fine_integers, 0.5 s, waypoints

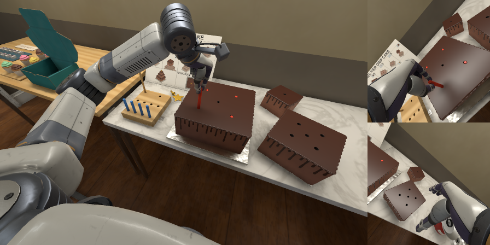R 468 -303 348, 0 0 -100, 100 0 0, 96, tips 15 -12 123, 21 106 124, 4 106 125, -13 107 122, -28 104 102. L 537 126 217, -2 1 -100, -96 27 2, 1, tips 15 -35 125, 16 -57 126, 6 -45 64, -10 -42 58, -22 -42 53. Base. Camera 123 29 507, 62 24 -74, 36 -93 0
46816,-30346,34797,22215,22212,0,9600,1497,-1203,12307,2111,10564,12424,396,10632,12533,-1253,10667,12163,-2814,10435,10223,53686,12610,21663,18967,-24943,-279,119,1483,-3474,12453,1585,-5724,12562,647,-4463,6422,-984,-4180,5792,-2198,-4160,5256,0,0,0

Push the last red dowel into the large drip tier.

46827,-30338,34799,22221,22205,-2,9600,1492,-1200,12307,2112,10562,12425,393,10631,12533,-1256,10666,12164,-2816,10434,10224,53678,12655,14780,18973,-24922,-365,0,1563,-4220,12242,1681,-4988,12316,644,-4456,6400,-990,-4193,5783,-2153,-4119,5279,2,5,1
